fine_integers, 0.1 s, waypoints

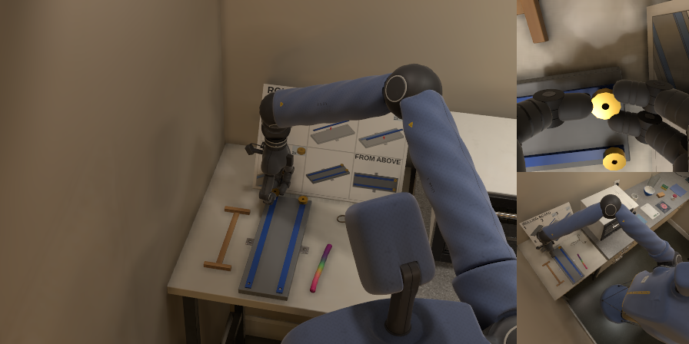R 921 82 35, 0 0 -100, 86 -51 0, 14, tips 0 -20 158, 15 18 160, -15 16 160. Base. Camera -790 327 1527, 77 -9 -63, -12 -99 0
92132,8218,3530,-27317,-15505,-4,1443,0,-2016,15765,1517,1782,15969,-1517,1571,15983,0,0,0

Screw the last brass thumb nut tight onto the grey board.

92113,8199,3207,-27321,-15504,-40,49,0,-1575,15586,1517,1328,15783,-1517,1220,15842,-9,7,4
